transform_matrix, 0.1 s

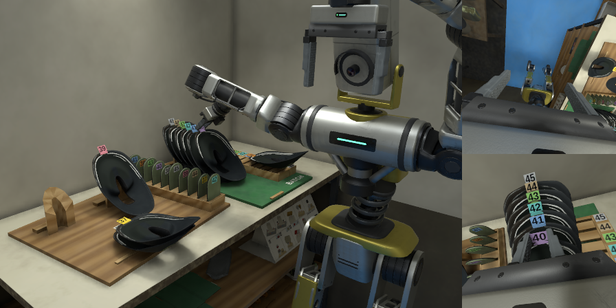R -141 -739 216, 1 -75 -66, -100 -1 0, 31. L 395 84 531, 0 0 -100, 0 -100 0, 110. Base. Camera 1032 366 628, -74 -60 -31, -63 78 1
right matrix: 0.000 -1.000 0.007 -0.141 -0.665 -0.005 -0.747 -0.739 0.747 -0.004 -0.665 0.216; gripper: 0.031
left matrix: 1.000 0.001 0.000 0.395 0.001 -1.000 -0.001 0.084 0.000 0.001 -1.000 0.531; gripper: 0.110
base: 0.000 0.000 0.000

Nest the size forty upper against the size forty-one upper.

right matrix: 0.001 -1.000 0.007 -0.142 -0.665 -0.005 -0.747 -0.742 0.747 -0.004 -0.665 0.208; gripper: 0.021
